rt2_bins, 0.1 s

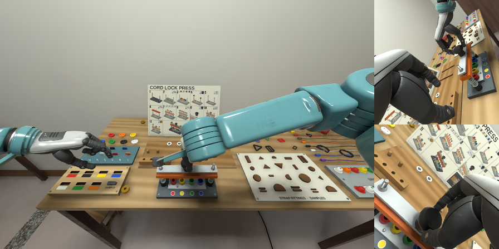R 468 -2 150, 0 1 -100, 100 8 0, 21, tips 12 21 124, 15 70 125, 6 44 63. L 435 254 203, 15 -34 -93, -39 84 -37, 25, tips 15 -19 125, 16 -74 126, 6 -44 74. Base. Head 0 35. Camera 199 -1 498, 81 0 -58, 0 -100 0

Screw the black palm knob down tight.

0 128 128 128 128 128 87 240 128 128 128 128 128 128 128 128 128 128 128 128 128 128 128 189 128 128 128 128 128 128 128 128 128 128 128 128 128 128
